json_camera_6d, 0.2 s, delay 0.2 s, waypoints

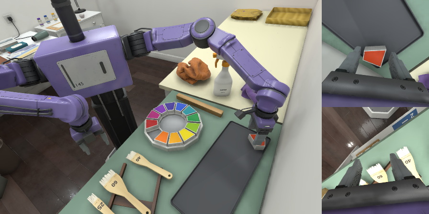R -252 152 687, 12 71 69, 85 -43 29, 67. L 373 108 692, 11 72 69, 11 -70 71, 67. Base. Camera 1534, -12 -72 -69
{"right": {"position": [-0.252, 0.152, 0.687], "rotation": [-0.507, -0.551, 0.663, 0.853, -0.432, 0.294], "gripper": 0.067}, "left": {"position": [0.373, 0.108, 0.692], "rotation": [-0.988, 0.005, 0.153, 0.106, -0.699, 0.707], "gripper": 0.067}, "base": [0.000, 0.000, 0.000]}

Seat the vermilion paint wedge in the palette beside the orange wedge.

{"right": {"position": [-0.252, 0.152, 0.687], "rotation": [-0.509, -0.548, 0.664, 0.852, -0.428, 0.300], "gripper": 0.068}, "left": {"position": [0.397, 0.116, 0.695], "rotation": [-0.985, 0.005, 0.173, 0.121, -0.695, 0.709], "gripper": 0.067}, "base": [0.000, 0.000, -0.001]}
